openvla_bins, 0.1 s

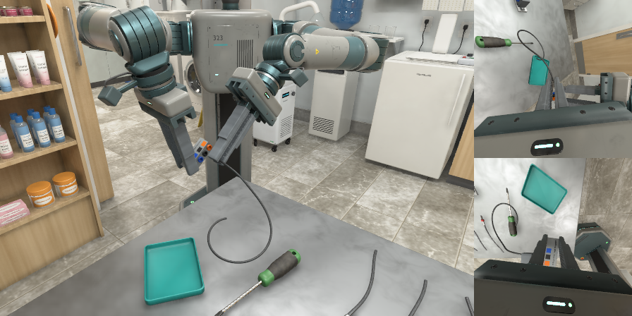R -102 13 634, 20 79 58, -63 -35 70, 29. L -36 -3 606, -52 84 -16, -52 -46 -72, 8. Camera 496, 0 -89 -45

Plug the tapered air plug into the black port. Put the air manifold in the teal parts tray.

128 128 128 128 128 128 38 127 129 129 128 128 128 0
